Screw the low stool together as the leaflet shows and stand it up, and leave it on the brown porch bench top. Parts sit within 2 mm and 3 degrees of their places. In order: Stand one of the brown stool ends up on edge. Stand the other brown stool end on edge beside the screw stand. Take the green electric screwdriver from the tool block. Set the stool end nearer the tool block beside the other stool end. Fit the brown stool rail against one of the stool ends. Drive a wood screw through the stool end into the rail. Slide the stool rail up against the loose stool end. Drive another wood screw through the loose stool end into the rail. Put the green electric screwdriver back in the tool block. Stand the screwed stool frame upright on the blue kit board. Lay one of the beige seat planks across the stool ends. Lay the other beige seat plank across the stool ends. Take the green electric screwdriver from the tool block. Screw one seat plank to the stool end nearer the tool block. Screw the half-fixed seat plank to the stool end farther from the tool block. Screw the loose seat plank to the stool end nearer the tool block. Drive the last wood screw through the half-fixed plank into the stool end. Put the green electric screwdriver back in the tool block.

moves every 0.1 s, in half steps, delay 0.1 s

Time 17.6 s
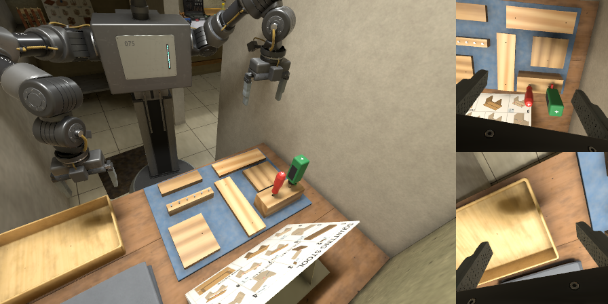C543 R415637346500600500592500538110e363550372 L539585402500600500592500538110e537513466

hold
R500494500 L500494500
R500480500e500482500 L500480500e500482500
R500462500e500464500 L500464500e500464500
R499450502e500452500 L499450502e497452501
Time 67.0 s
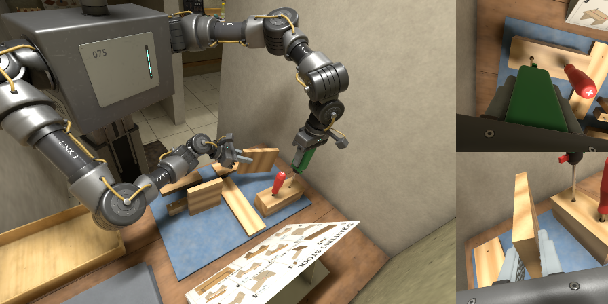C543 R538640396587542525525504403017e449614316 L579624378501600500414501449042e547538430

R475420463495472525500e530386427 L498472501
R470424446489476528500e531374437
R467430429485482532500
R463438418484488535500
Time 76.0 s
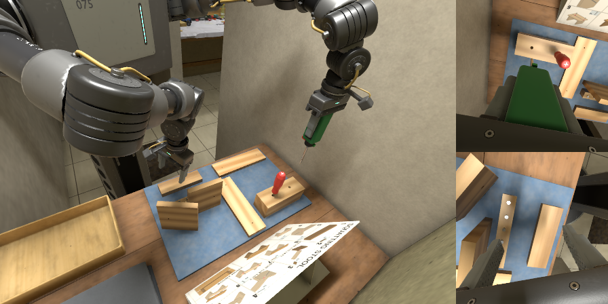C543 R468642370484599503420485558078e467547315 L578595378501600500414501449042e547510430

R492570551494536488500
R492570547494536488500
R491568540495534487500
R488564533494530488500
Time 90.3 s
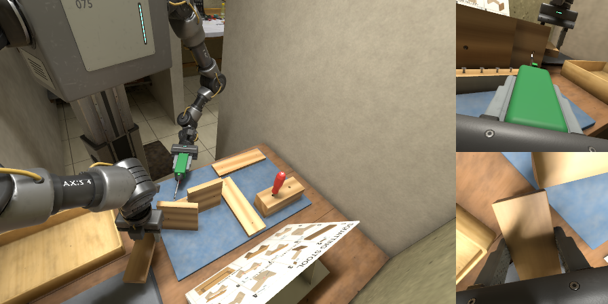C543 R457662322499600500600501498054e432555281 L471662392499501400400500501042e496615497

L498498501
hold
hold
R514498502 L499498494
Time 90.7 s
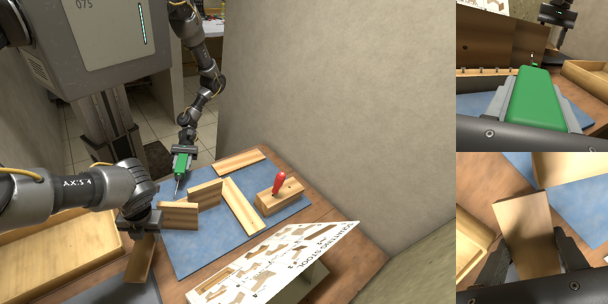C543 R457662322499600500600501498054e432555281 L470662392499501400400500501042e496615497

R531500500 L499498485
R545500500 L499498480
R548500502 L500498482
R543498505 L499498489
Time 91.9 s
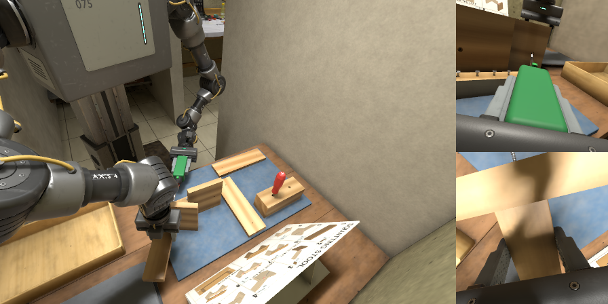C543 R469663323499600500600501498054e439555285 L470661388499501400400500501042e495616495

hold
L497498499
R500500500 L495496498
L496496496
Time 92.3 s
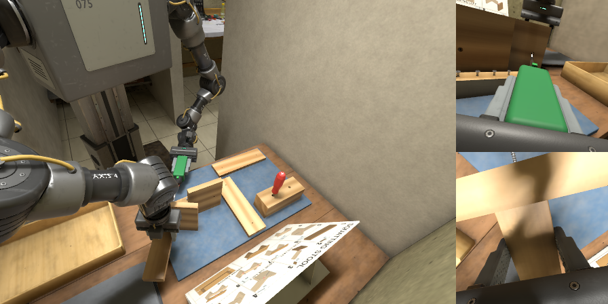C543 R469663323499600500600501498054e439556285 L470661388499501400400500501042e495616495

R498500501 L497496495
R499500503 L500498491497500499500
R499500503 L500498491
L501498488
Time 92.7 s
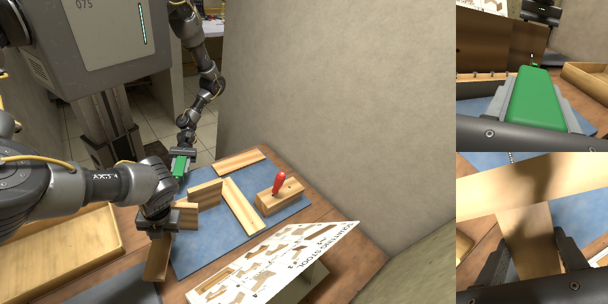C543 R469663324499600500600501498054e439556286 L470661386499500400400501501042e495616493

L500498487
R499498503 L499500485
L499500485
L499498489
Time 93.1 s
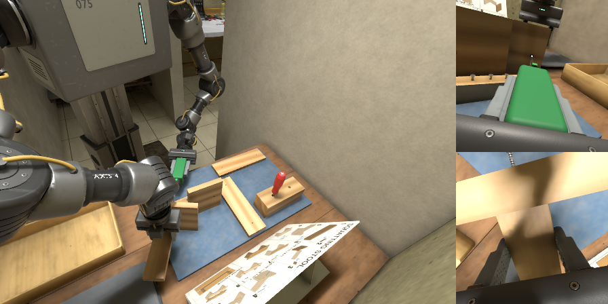C543 R469663324499600500600501498054e439556286 L470661384499500400400501501042e495617491

hold
hold
hold
hold
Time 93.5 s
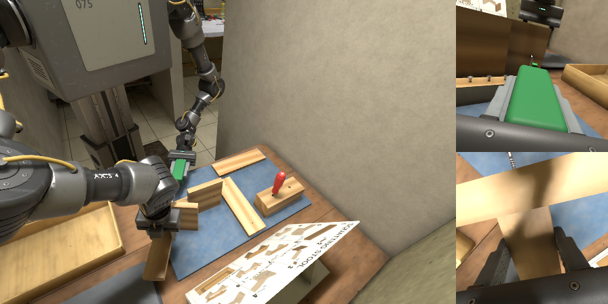C543 R469663324499600500600501498054e439556286 L470661383499500400400501501042e495617491

L500498496
L499500489
R499498507 L501500484
R498498514 L500498482
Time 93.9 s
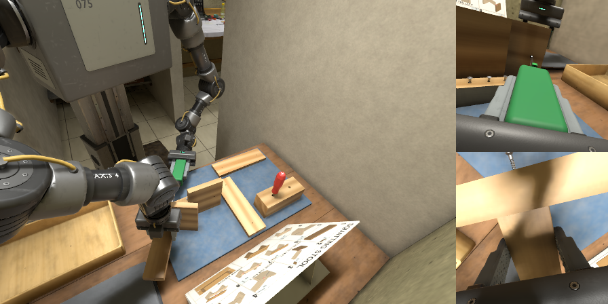C543 R469663324499600500600500498054e439556286 L470661381499500400400501501042e494618490

R499500525 L500496478
R500500531 L499496471
R501502533 L500496469
hold
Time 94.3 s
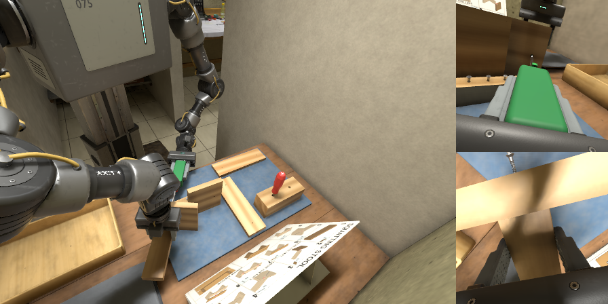C543 R468663324500600496600500498054e441556287 L469662381499500400400500501042e494618490

hold
L501494466
hold
L501494466
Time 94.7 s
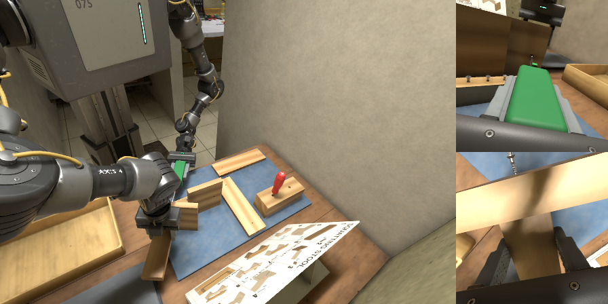C543 R468663324500600496600500498054e441556287 L469662381499499400400500501042e494618489

hold
R503502532510500502500 L501492466
hold
hold
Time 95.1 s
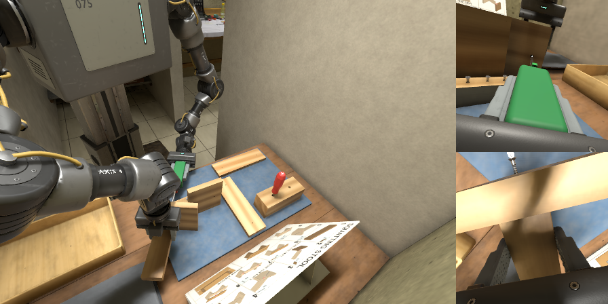C543 R468663324499600496600501498054e441556287 L470662380500500400400500500042e494618489

L500494469
R501502533510498502500 L500494469
L500494469
hold
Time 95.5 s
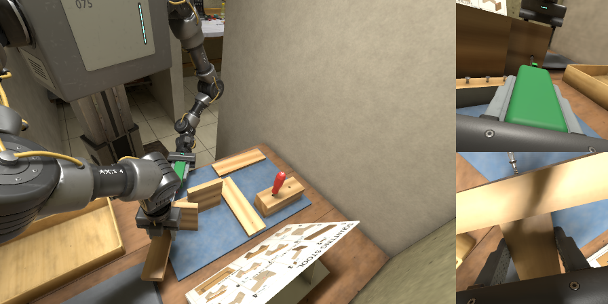C543 R468663324499600496600501498054e441556287 L469662380500500400400500500042e494618489

L502494468
hold
R502500530
hold
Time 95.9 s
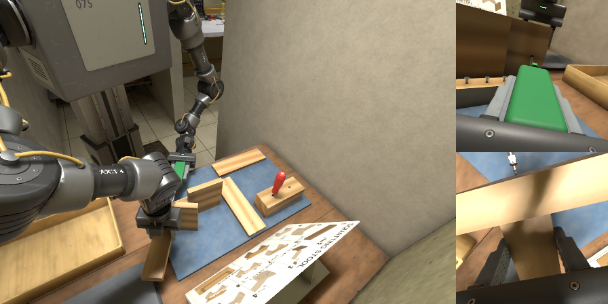C543 R468663324499600496600501498054e441556287 L470662380499499400400500501042e494618489

hold
hold
hold
L500494473
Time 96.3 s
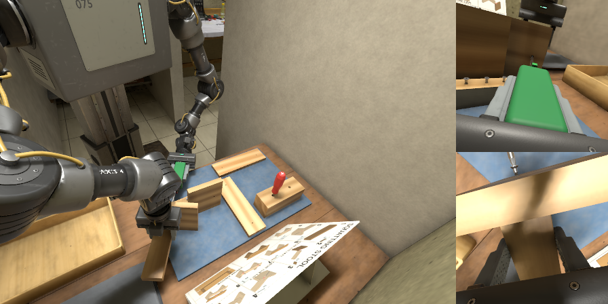C543 R468663324499600496600501498054e441556287 L470662379499500400400500501042e494619488

hold
L500494473
hold
hold
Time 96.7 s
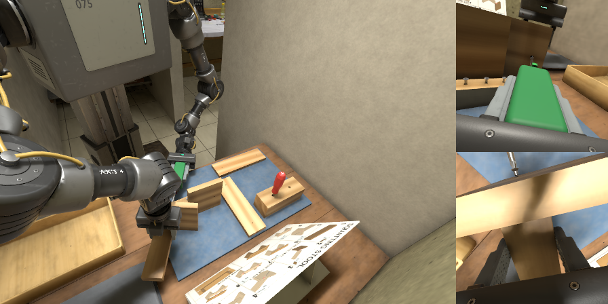C543 R468663325499600496600501498054e441556287 L470662379500500400400500500042e494619488

R501500529509500504500 L500494473
hold
hold
hold
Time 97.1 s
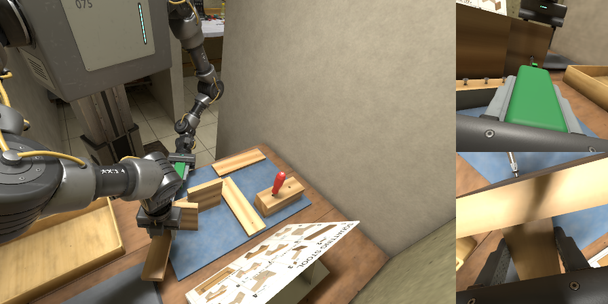C543 R468663325498600496600502497054e442556288 L470662378500500400400500500042e494619488

hold
R500500527508498503500 L500494473
hold
hold
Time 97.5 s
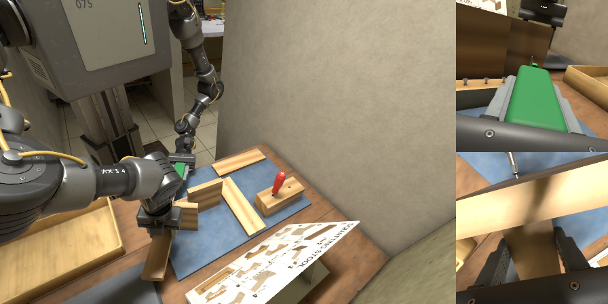C543 R468663325498600497600502498054e442556288 L470662378500500400400499500042e494619488

hold
L500494473
hold
hold
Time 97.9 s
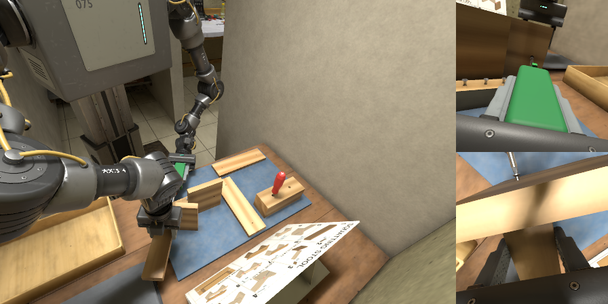C543 R468663325498600497600502498054e442556288 L470662378500500400400499500042e494619487

hold
hold
L500494473
hold
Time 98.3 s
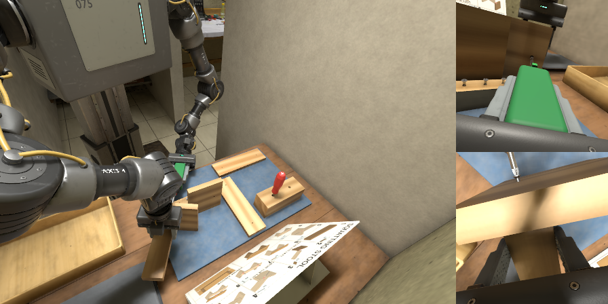C543 R468663325498600497600502498054e442556288 L470662378499500400400499501042e494619487

hold
hold
R500500527
hold
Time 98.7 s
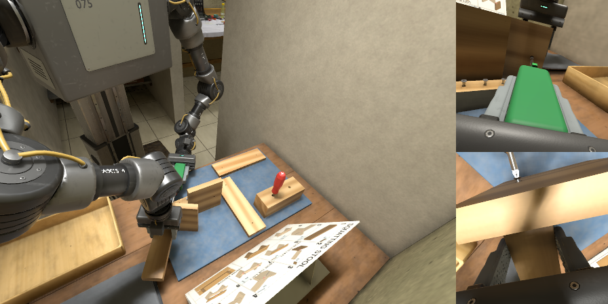C543 R468663325498600497600502498054e442556288 L470662377500500400400499500042e494619487

L498494474
hold
hold
hold
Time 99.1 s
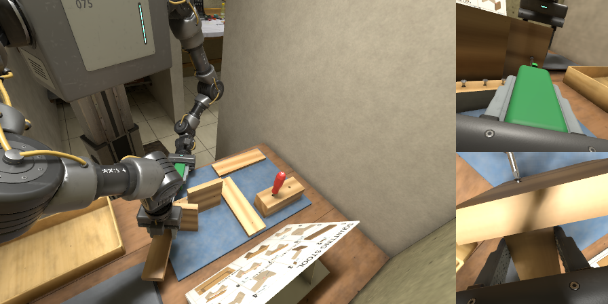C543 R468663325498600497600502498054e442556288 L470662377500500400400499500042e493619487

L500494473501502497500
hold
hold
L499496476
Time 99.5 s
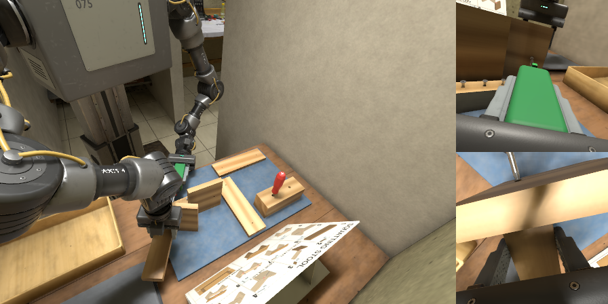C543 R468663325498600497600502498054e442556288 L470661377499500400400499501042e494619487

hold
hold
hold
L498494474
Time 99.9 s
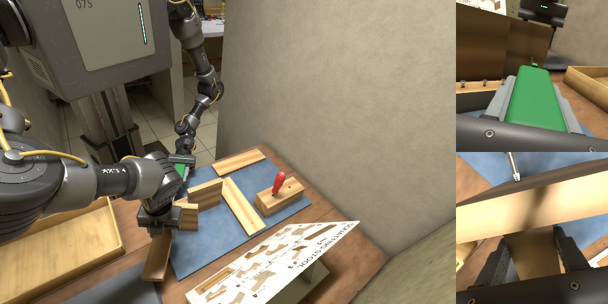C543 R468663325498600497600502498054e442556288 L470662377499500400400499501042e494619487

hold
hold
R500500527
L499496476
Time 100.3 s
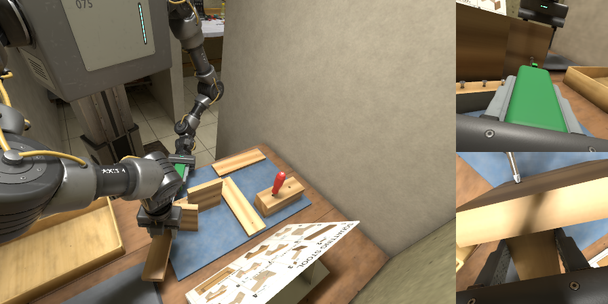C543 R468663325498600497600502498054e442556288 L470661376500500400400499500042e494619486

hold
L498496474
hold
L498494474
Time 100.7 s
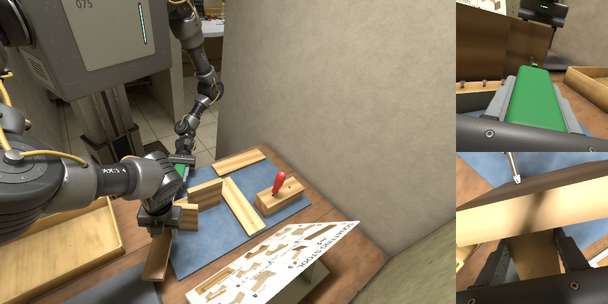C543 R468663325498600497600502498054e442556288 L470662376500500400400499500042e493619486

hold
L498494474
hold
hold
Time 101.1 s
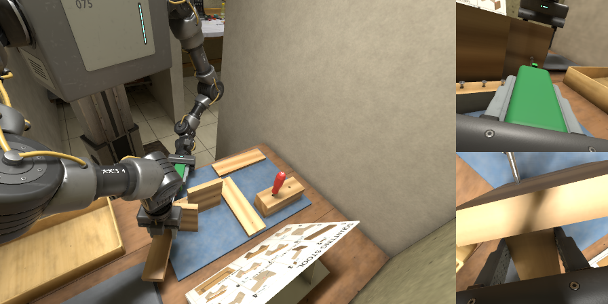C543 R468663325498600497600502498055e442556288 L470661376500500400400499500042e494619486

hold
hold
R498498528
L499496476
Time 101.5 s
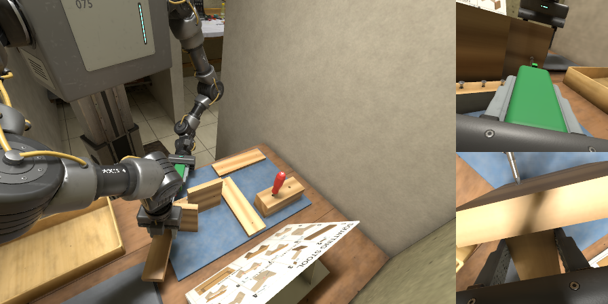C543 R468663325498600497600502498055e442556288 L470661376500500400400499500042e494619486

hold
hold
R500500527509498504500 L500494473
R500500527509498504500
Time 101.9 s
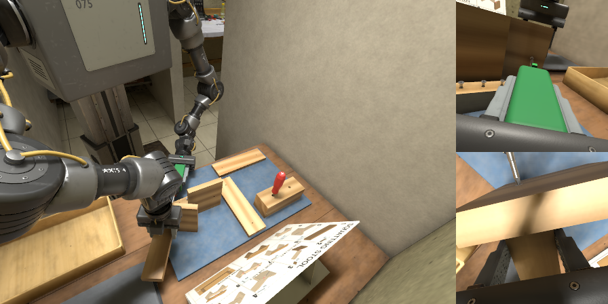C543 R468663325498600496600502498055e442556288 L470662376499500400400499501042e494619486

hold
hold
hold
hold
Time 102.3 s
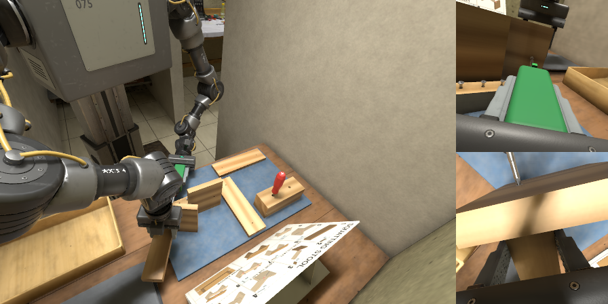C543 R468663325498600497600502498055e442556288 L470662376499500400400499501042e494619486

hold
hold
hold
hold
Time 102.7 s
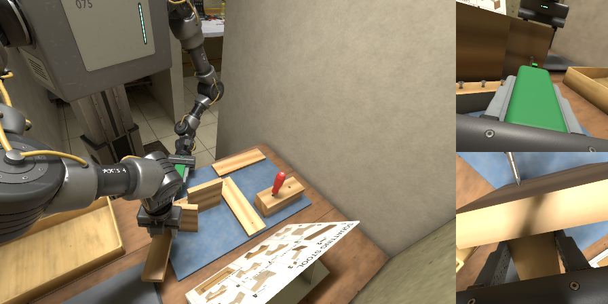C543 R468663325498600497600502498055e442556288 L470662375499500400400498501042e494619486

hold
hold
hold
hold
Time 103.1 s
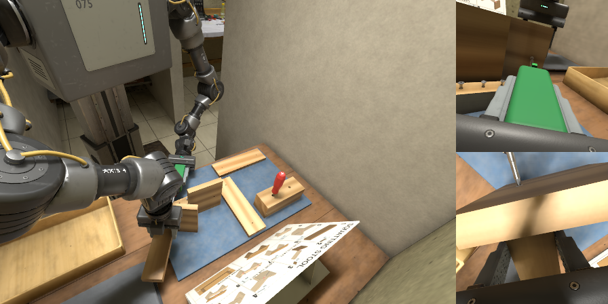C543 R468663325498600497600502498055e442556288 L470662375499500400400498501042e494619486

hold
hold
hold
hold
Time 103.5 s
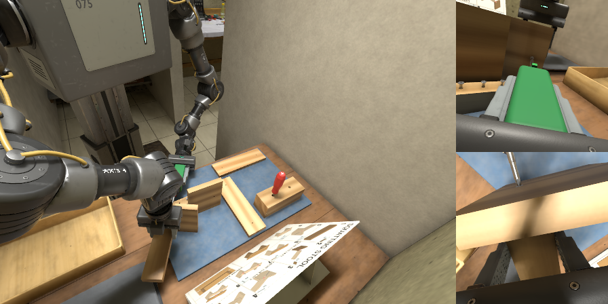C543 R468663325498600497600502498055e442556288 L470662375499500400400499501042e494619486

hold
hold
R500498527
hold
hold
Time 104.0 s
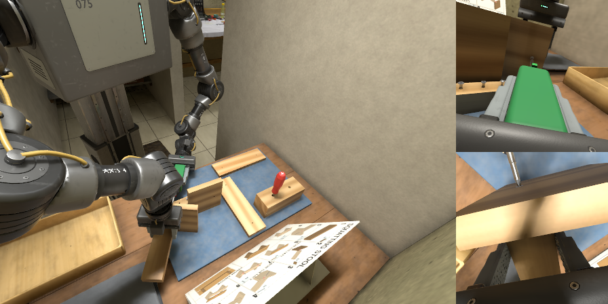C543 R468663325498600497600502498055e442556288 L470662375499500400400498501042e494619486

R500498522 L498494479
R499498516507500501500 L499494485
R500498509508500498500 L498496492
R501498502507498496500 L498496496
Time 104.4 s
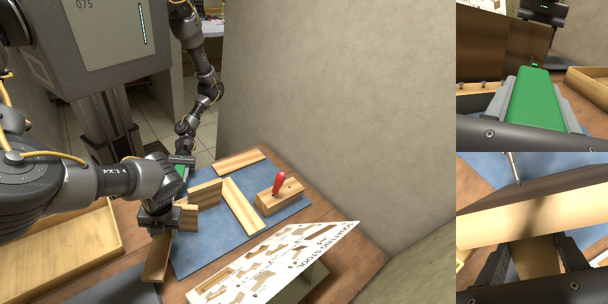C543 R468663325498600498600502498055e441556287 L470661375499500400400500501042e494619486

R501496497 L498496505
R499496498502500499500 L497496517
L500498531
L501500542
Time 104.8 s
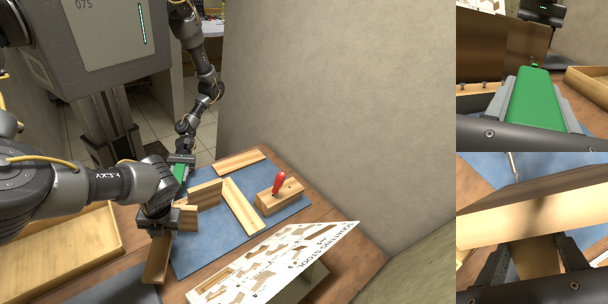C543 R468663325499600500600501498055e440556286 L470661378499500400400500501042e495618488

R501488497 L501500542
R501474488 L499498534
R503470480504508498500 L499494516503500501500e516490510
R511478477508518498500 L502486499510504502500e530486503
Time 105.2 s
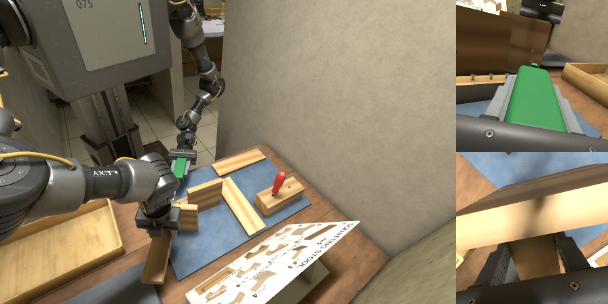C543 R469660323499600501600501496055e438553284 L470661385499501400400500501042e496616493

R518490478510528497500 L505476484518506504500e548478502
R522498478513534498500 L509466478526510507500
R523500484514538497500 L510458475532512506500
R521498485514538497500 L512452474537514506500
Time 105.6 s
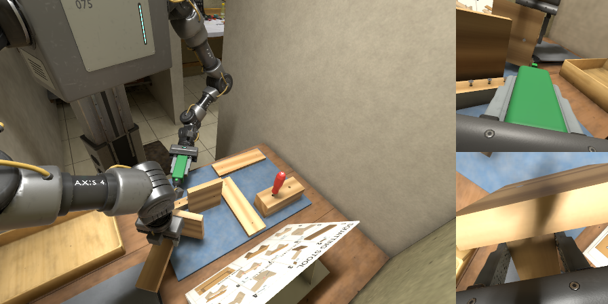C543 R473659319501600509597501474055e433554281 L471655381493518402400496506042e508611493

R519496488513538500500 L512454476537514506500
R518496491512540501500 L516456478538512505500
R518496495511540504500 L516460483539512503500
R514494497511538504500 L518462487538512501500
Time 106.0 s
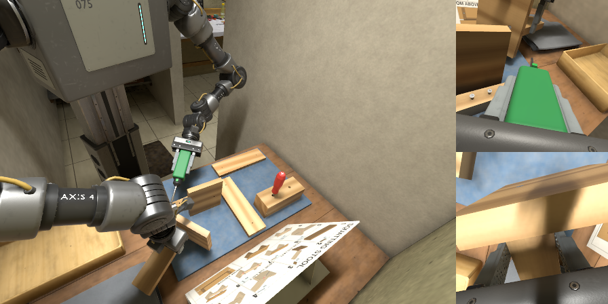C543 R477659317504599517585506448055e430556280 L474646376484544412401489513042e523601487

R513492500509538504500 L518466487538512501500
R513492503507540505500 L517470489540510500500
R512492505508538507500 L515472490541508497500
R512492505508538507500 L513474491540508495500
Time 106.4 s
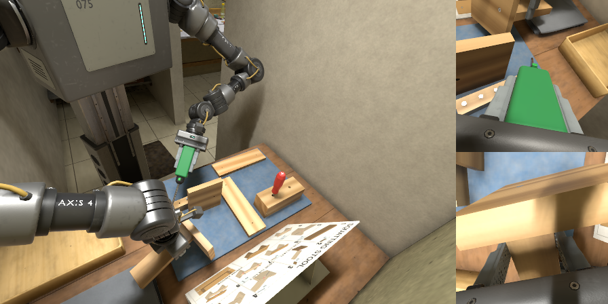C543 R479658317504598521568513428055e429557280 L478640374478566428402486517042e539587471

R512492505506540508500e501500502 L511474490541506493500e559382338
R511490508504540507500 L506476490543504492500e539374324
R509490509504538507500 L503476487542502490500e512372319
R507490510504538507500 L496478484542502490500
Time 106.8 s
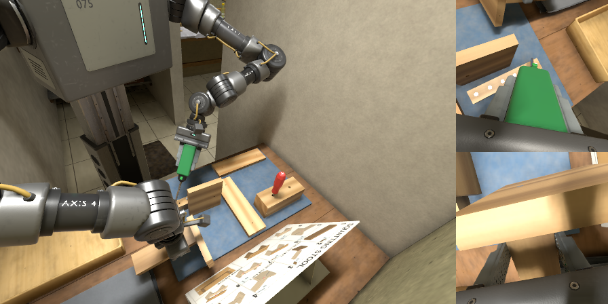C543 R482656319505597524544519412055e430558280 L479635372480584450402486516042e547564439

R507492510503540510500 L489476479543498487500
R509492509502540508500 L482474473542496485500
R509492509500538509500 L473470464541492484500
R509492509500538509500 L466468455539490485500
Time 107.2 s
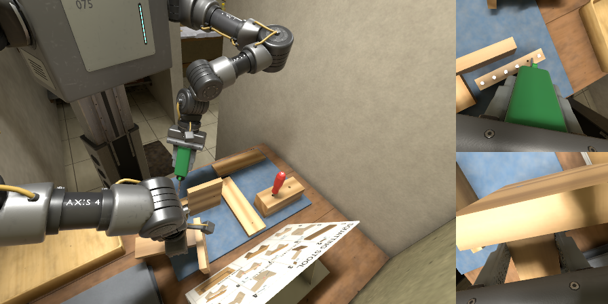C543 R484655320505597524516523404055e431560281 L476630367489596475401492511042e537544408

R509492509498538510500 L460468447538488486500
R509494509497540508500 L459472445533488486500e393444399
R508494507497540508500e504504504 L465486457524490490500e408454423
R507496505497538508500e511504508 L479510477514494493500e440480456
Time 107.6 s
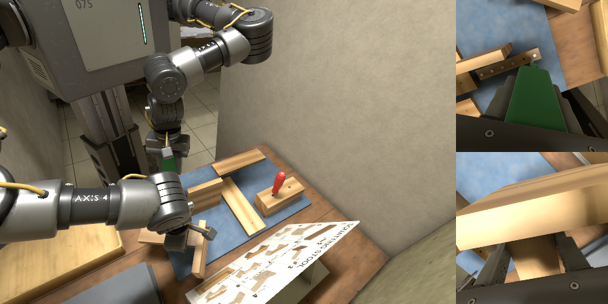C543 R485655322505598521487522403055e432561283 L469626356499600497400499502042e517533388

R509496504496538509500 L491518491e472500480
R513496504494538510500 L499510498
R513498504494540510500
R512498501493540508500
